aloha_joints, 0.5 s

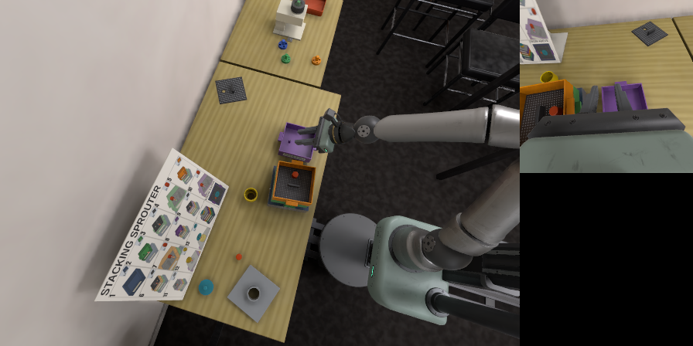R joints 89 29 65 122 15 4 128, 537 -234 165, 74 1 -67, 1 -100 0, 30. Torso joints 424. Base. Camera 596 154 906, 5 -29 -96, -96 -29 4
[1.558, 0.499, 1.135, 2.130, 0.269, 0.075, 2.225, 0.27, 0.424, 0.000, 0.000, 0.000]

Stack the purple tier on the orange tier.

[1.557, 0.722, 1.009, 1.948, 0.094, 0.167, 2.154, 0.27, 0.425, 0.000, 0.000, 0.000]
